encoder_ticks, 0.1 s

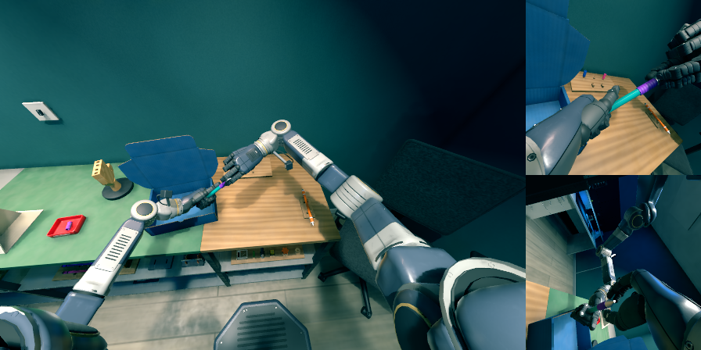R joints 8 66 -56 44 124 -95 -127, 502 74 1038, -1 74 -67, -81 38 44, 18, tips 15 30 125, 24 63 125, 6 64 125, -10 40 66, -22 40 59. L joints 74 40 -89 86 99 -52 3, 479 121 919, -19 -85 -49, -98 18 6, 0, tips 64 -96 79, 23 -46 56, 6 -43 52, -13 -41 46, -28 -38 48. Torso joints 623. Base. Head -5 48. Camera 113 -6 1483, 66 -6 -74, -9 -100 0
2141,2794,1406,2546,3457,969,605,18,15,30,125,24,63,125,6,64,125,-10,40,66,-22,40,59,2893,2498,1040,3026,3173,1454,2077,0,64,-96,79,23,-46,56,6,-43,52,-13,-41,46,-28,-38,48,623,0,0,2048,1991,2594

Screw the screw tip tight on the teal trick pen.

2079,2879,1364,2473,3401,870,368,18,15,30,125,24,64,125,6,64,125,-10,41,66,-21,40,60,2894,2498,1040,3027,3173,1454,2078,0,64,-96,80,23,-47,55,5,-46,53,-13,-43,46,-28,-39,47,623,0,0,2048,1992,2593
